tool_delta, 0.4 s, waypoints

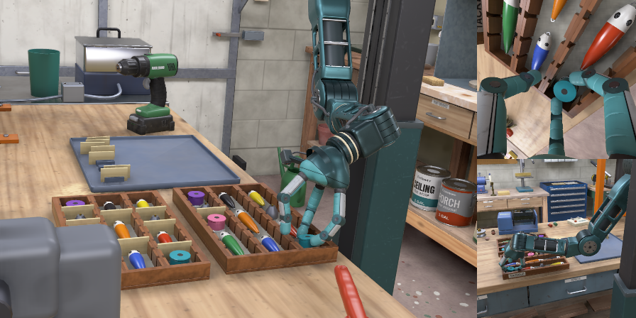R 151 449 1011, -29 90 -32, 89 38 26, 44, tips 0 -33 153, 25 15 151, -25 14 152. Base. Camera 490, 2 30 95, 100 -8 0

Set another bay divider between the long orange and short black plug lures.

R500499498500500500505t500500500i502501500m497502500 B500500500
